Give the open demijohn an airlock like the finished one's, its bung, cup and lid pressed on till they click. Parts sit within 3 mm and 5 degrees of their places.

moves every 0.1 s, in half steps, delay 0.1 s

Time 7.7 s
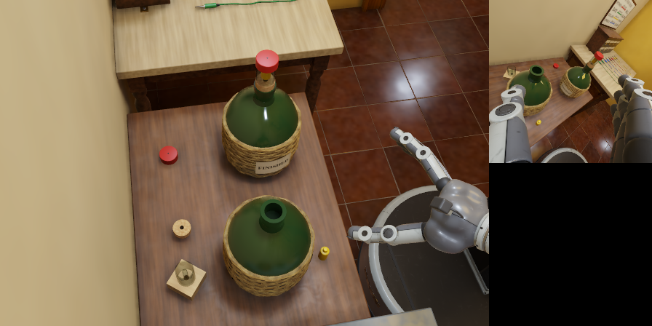C559 R568691345435543562547459578152t500408676i530590678m500590678r470590678e700706288

hold
B505500500
B519500500
B533500500
B539500500
B535500500
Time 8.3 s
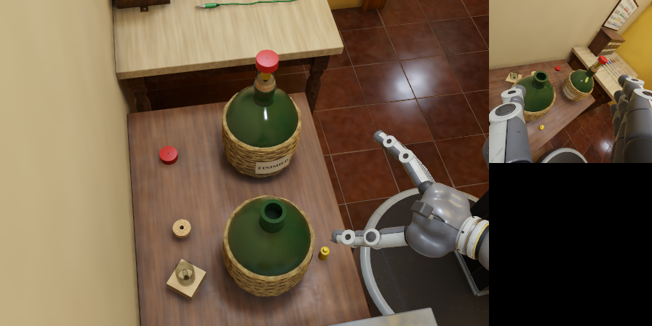C559 R556691342435543562547459578152t500408676i530590678m500590678r470590678e688707285

B522500501
hold
hold
hold
hold
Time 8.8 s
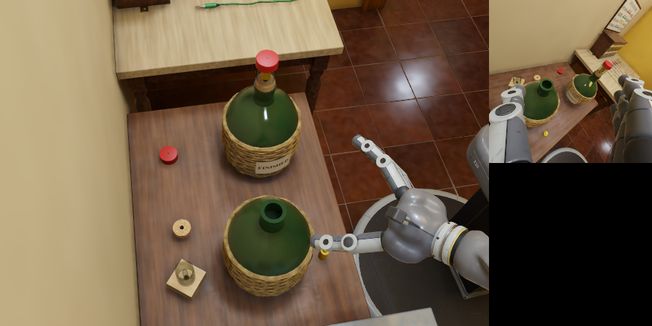C559 R551691341435543562547459578152t500408676i530590678m500590678r470590678e683706284

hold
Re514470500
Re526442500
Re533430503
Re527432504
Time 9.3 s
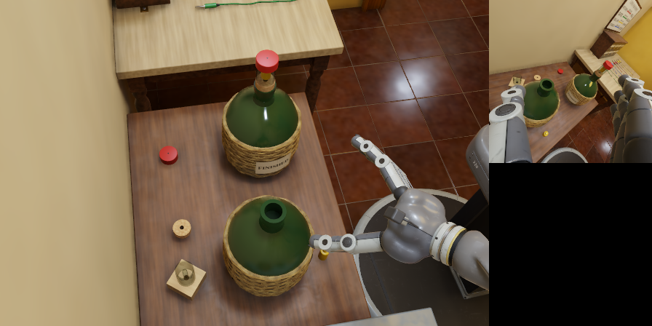C559 R551691341435544562547459578152t500408676i530590678m500590678r470590678e687696284

Re526430508
Re520436509
Re518434511
Re516434514
Re512440514
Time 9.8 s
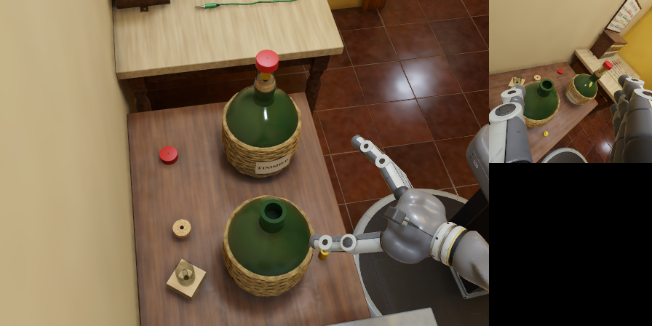C559 R551691341435544562547459578152t500408676i530590678m500590678r470590678e693678287

Re511438517
Re509436519
Re505440519
Re503444520
Re501448520
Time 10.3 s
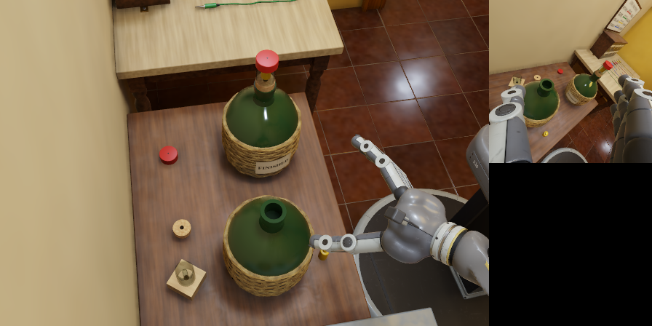C559 R551691341435544562547459578152t500408676i530590678m500590678r470590678e695661292

Re499448520
Re497448523
Re496448525
Re494450525
Re495462519
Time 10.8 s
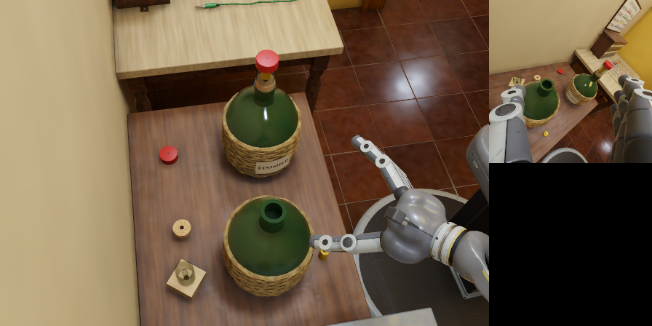C559 R551691341435544562547459578152t500408676i530590678m500590678r470590678e694646298

hold
hold
hold
Ri500506497r500506497
Ri500517492r500517492
Ri500524487r500524487
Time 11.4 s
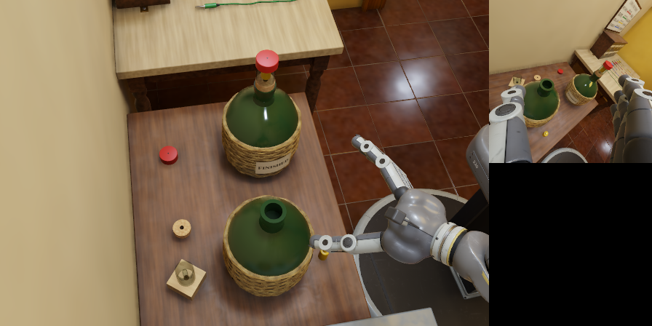C559 R551691341435543562547459578152t500408676i530593677m500590678r470593677e693644299

Ri500526483r500526483
Ri500518486r500518486
Ri500511491r500511491
hold
hold
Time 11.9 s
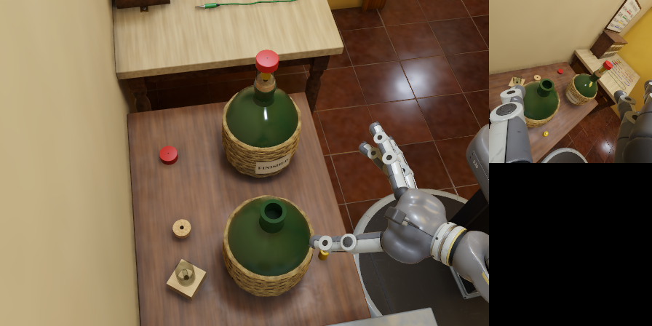C559 R551691341435543562547459578152t500407676i530624657m500590678r470624657e693644299

R483510507497498496500t500504500m500496500
R462520516497494490500t500512500m500488500
R439534523495492483500
R425542528492492477500t500510499m500490499
R417544529494492473500t500508499m500489499
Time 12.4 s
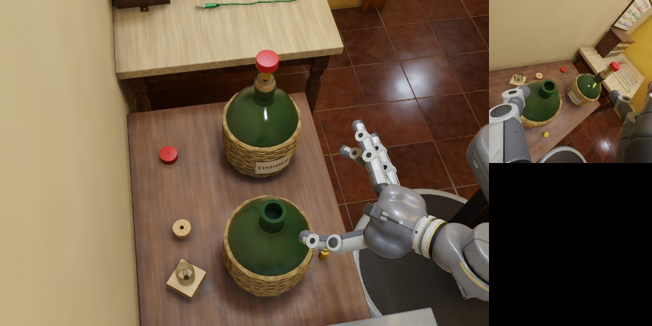C559 R541697344437551558540457581136t500418676i530625657m500578678r470625657e677635300

R415542527494494473500t500507500m500489500e373458519
R415542525493494471500t500507500m500488500e375480513
R417542525493492469500t500507500m500487500e377494515
R419544525493490469500t500507500m500488500e377502519
R421548524491488469500t500508500m500488500e380510524
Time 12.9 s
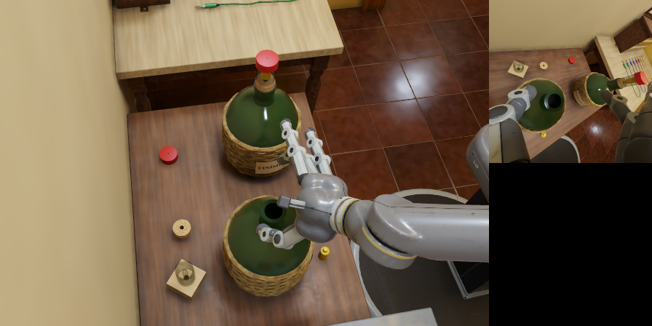C559 R518709351451570553522451585107t500429676i530625657m500560678r470625657e642631304

R424550522487484470500t500508499m500488500e385502542
R432552520486482472500t500509499m500488500
R439552523482480476500t500510500m500495500
R441558523479476481500t500510500m500495500
R445566523478474485500t500510500m500496500
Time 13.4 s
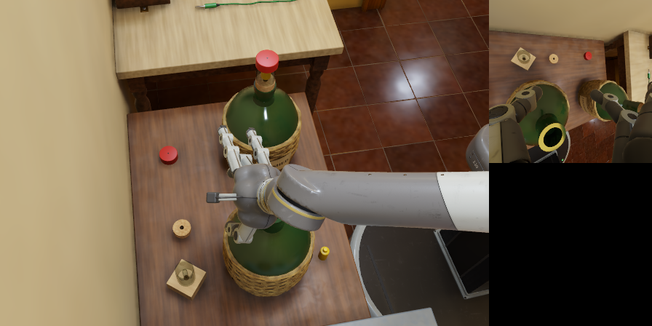C559 R499724357465586538497459591081t500441676i530625657m500545678r470625657e613631319

R447570524476474489500t500510500
R451576524475476494500t500506500m500499500e424506582
R451580526473476498500t500507500i500497502m500487498r500497502e426512586
R454586527474478502500i500499500m500499500r500499500e429514594
R456588529475480508500t500505500i500501499m500502500r500501499e433520601
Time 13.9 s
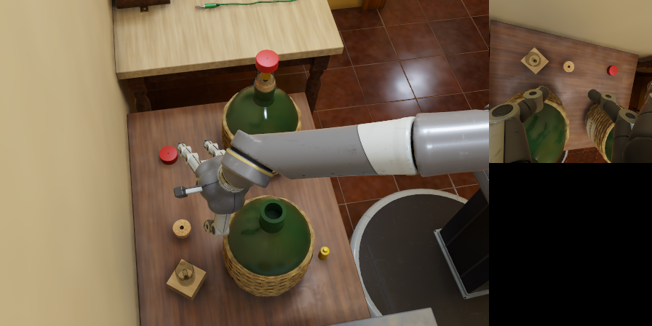C559 R485745363467594511473479594061t500452676i530623658m500536677r470623658e591634341

R458592527475480510500m500506501e435528607
R459594524475482510500
R459594522479484509500
R465590520483484509500
R472580512485486506500
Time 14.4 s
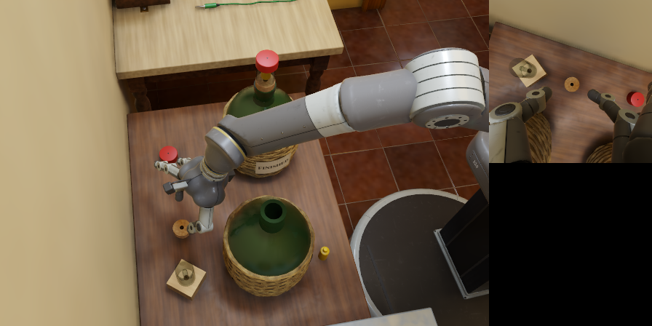C559 R473770370461591487458495590062t500456676i530625656m500541678r470625656e575648367

R479560509488490504500
R489538506492494503500
R498516500
hold
R502502498
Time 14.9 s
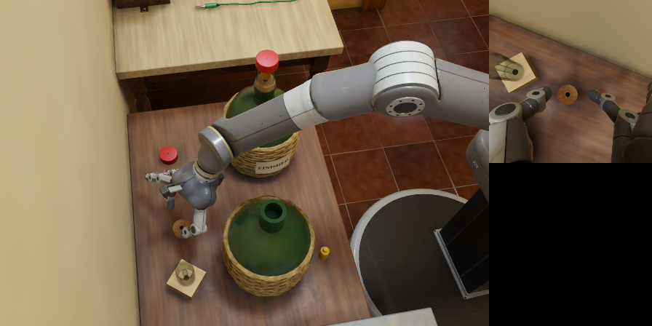C559 R469781371460589478452500588062t500456676i530625656m500541678r470625656e571655376

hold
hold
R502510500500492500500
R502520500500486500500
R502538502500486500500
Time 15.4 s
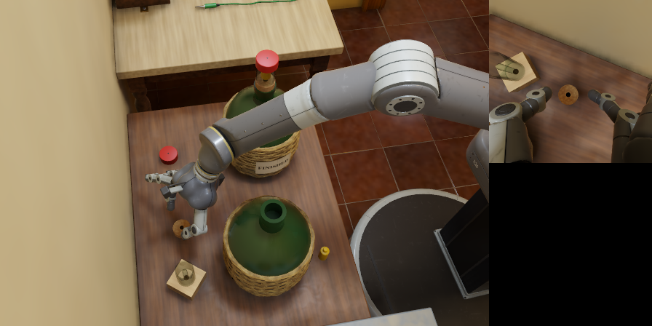C559 R469783371461589477448500586062t500456676i530625656m500541678r470625656e570657378

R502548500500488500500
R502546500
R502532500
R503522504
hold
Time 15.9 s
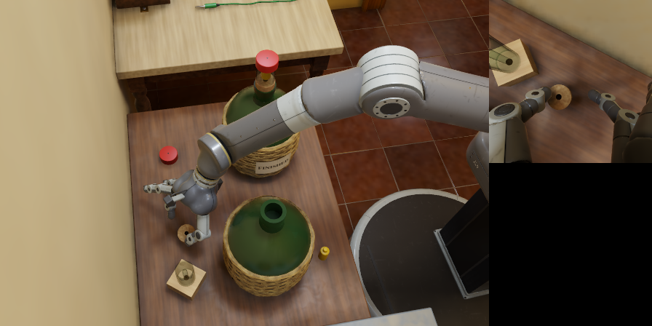C559 R470792370463589473443501582065t500453676i530625656m500541678r470625656e568664381

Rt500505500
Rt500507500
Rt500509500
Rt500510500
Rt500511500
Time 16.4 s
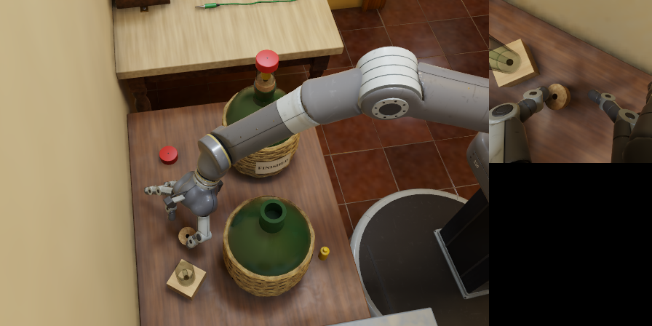C559 R470792370463589472443502582067t500451676i530625656m500541678r470625656e568664381

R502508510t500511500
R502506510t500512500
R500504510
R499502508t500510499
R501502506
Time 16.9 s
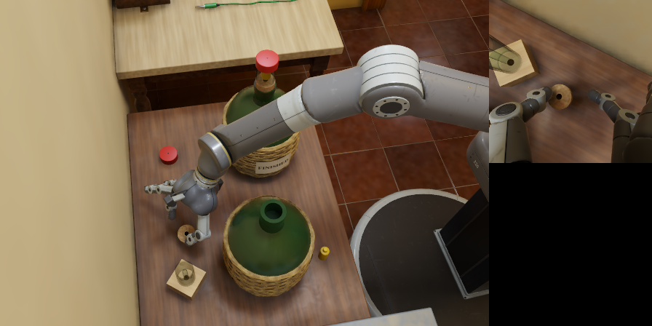C559 R470791370463589472443502582060t500458676i530625656m500541678r470625656e568663381

R501500504t500505499
R499496504t500502500
R498490502
R500486500t500498500
R500484498t500495500
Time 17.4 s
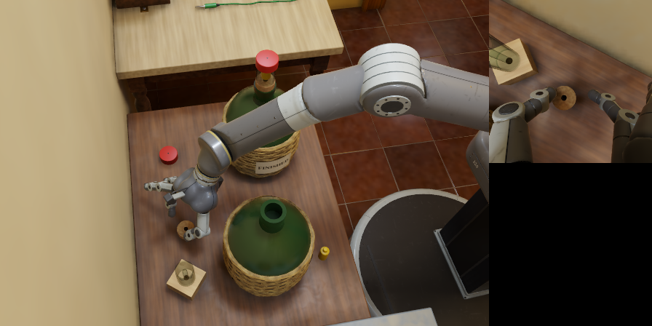C559 R470789371463589474443500582055t500463675i530625656m500541678r470625656e568661380

R500484498t500494500
R500484500
R500488502
hold
hold
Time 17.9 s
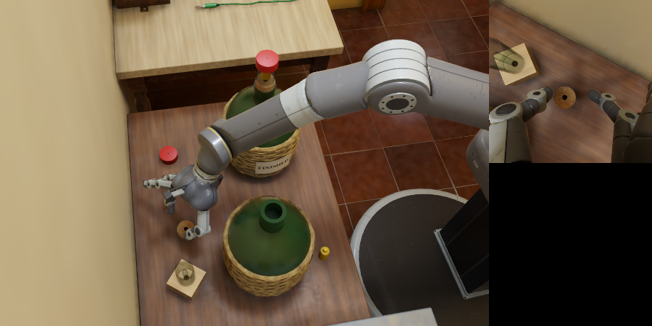C559 R470786371463589474443500582060t500457675i530625656m500541678r470625656e569659380

R500498500
R502482500500498500500
R504468499500494500500
R510476497500490500500
R514500496500486500500
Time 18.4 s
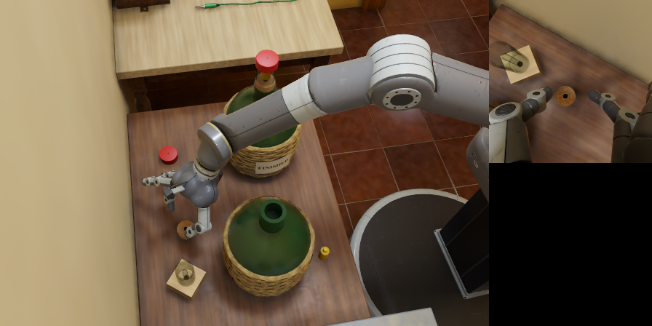C559 R471781371464589473439500580061t500457675i530625656m500541678r470625656e571655380

R510536497500488500500
R506560499500492498500
R502558500
R500540500
R500520502500500502500
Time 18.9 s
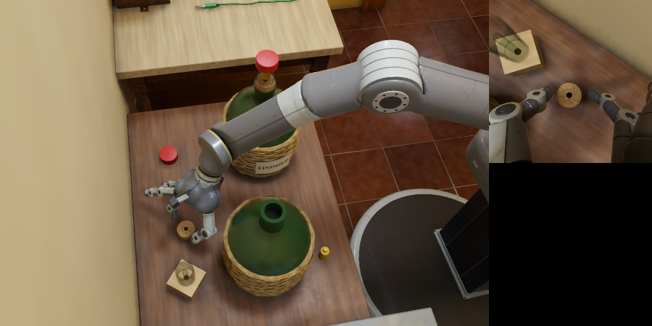C559 R472793370467589470434500575061t500457675i530625656m500541678r470625656e568664383

hold
R502500500
hold
Rt500504500m500496500
Rm500495500
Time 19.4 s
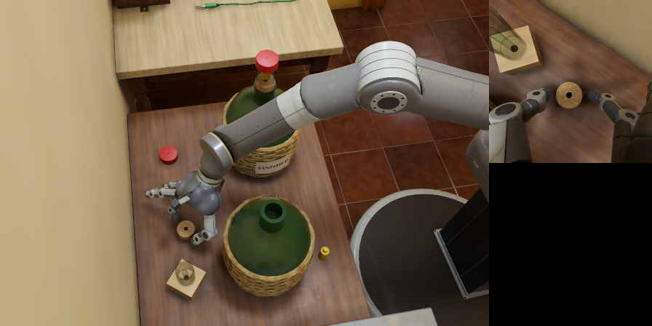C559 R473794370466589470434500575060t500458675i530625656m500541678r470625656e568664384

Rt500505500m500495500
Rt500504500m500495500
Rt500504500m500495500
Rt500504500m500495500
Rt500504500m500495500
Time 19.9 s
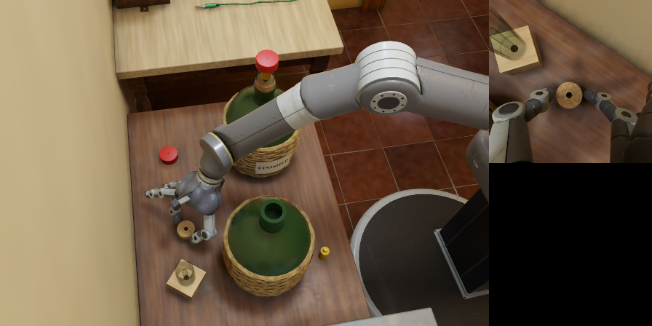C559 R473794370466589470434500575046t500464676i530625656m500533678r470625656e568664384

Rt500504500m500495500
Rt500504500m500495500
Rt500499500m500499500
Rt500509498i500496503m500484495r500496503
Rt500520493i500493506m500469487r500493506
R500496500t500529489i500493506m500459480r500493506
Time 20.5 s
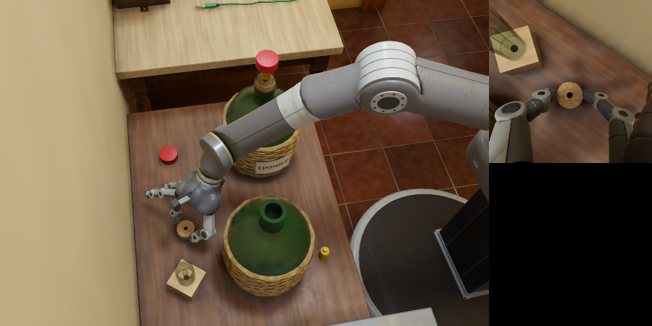C559 R473794370466589470434500575037t500466676i530623658m500527678r470623658e568664384

R500478500i500492506m500461482r500492506
R500456500500502498500t500528490i500492506m500460482r500492506
R502430502501510494500i500492505r500492505
R504412501503520491500i500492505r500492505
R508402499505528491500i500492505r500492505
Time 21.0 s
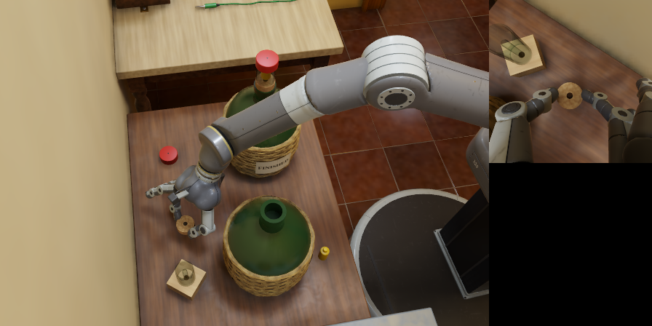C559 R473782371466590473438501579035t500468675i530611667m500527677r470611667e571654378

R514404498507532493500i500492505r500492505
R521410491510534497500i500492504r500492504
R530414487510534502500i500492504r500492504
R538416482511534508500i500493504r500493504
R542418482510532513500
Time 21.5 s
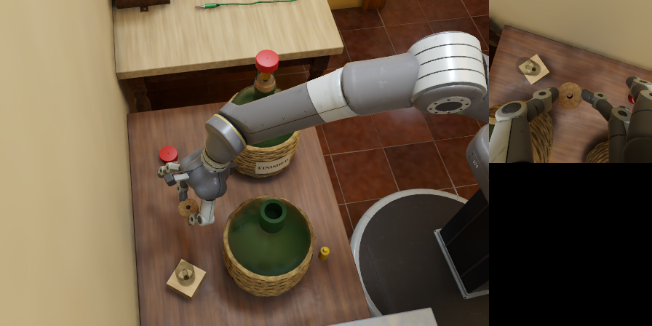C559 R479757369462592490465496594035t500468675i530599674m500527677r470599674e585633359

R545420479506532515500
R549418478504532514500
R553418476500532510500
R553420476495534505500
R555424477494534499500e579472446
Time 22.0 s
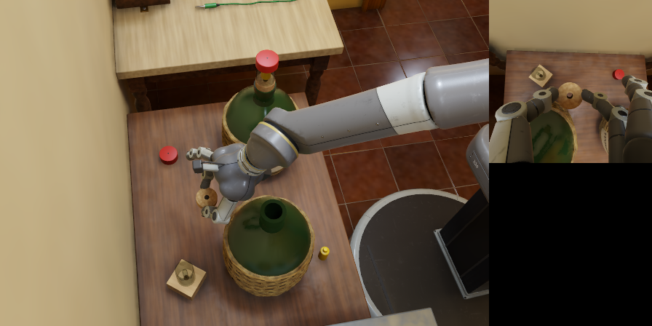C559 R492735363450586505496492600035t500468675i530595676m500527677r470595676e608618343

R557430473491534493500
R561438473491534493500
R561446473493530493500
R551460476495524495500
R536474484500518498500
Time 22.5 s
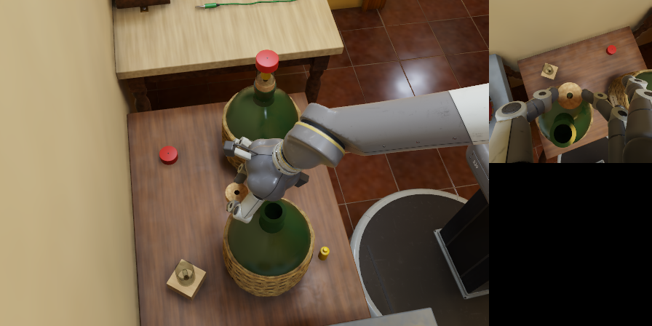C559 R508717356456589511525500597035t500468675i530595676m500527677r470595676e627612333

R519488493502510500500
R506496497
hold
R500500500
hold
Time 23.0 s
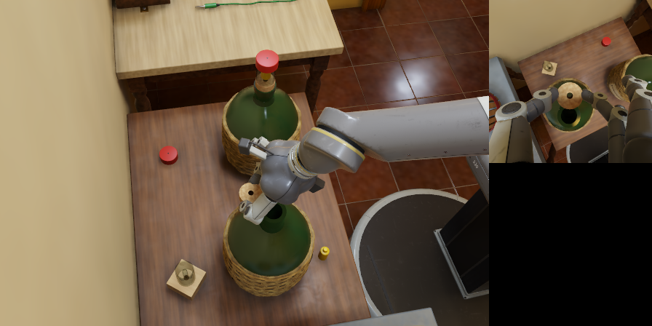C559 R512715355457589514531500595035t500468675i530595676m500527677r470595676e631613330

R514500496
R525500492500500498500
R537500488
R541504488
R537506488
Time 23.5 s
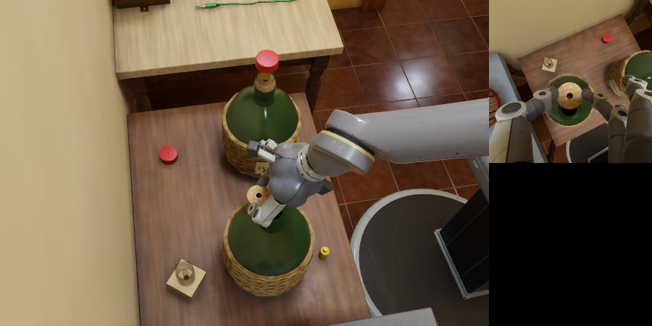C559 R518715353457589514531500595035t500468675i530595676m500527677r470595676e637611330

R529508492
R517512495
R508514499
R502516500
R500520500
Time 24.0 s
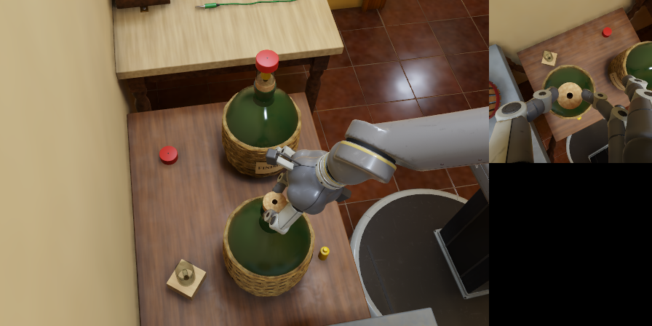C559 R523718351457589514531500595035t500468675i530595676m500527677r470595676e639610330

R500520500
R500518500
R502514500
R502512500
R500508500
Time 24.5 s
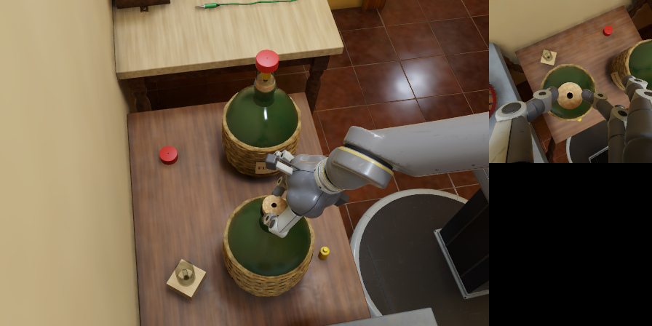C559 R523722351457589514531500595035t500468675i530595676m500527677r470595676e638611329

hold
hold
R500510500
R500516500
R500522500500500498500
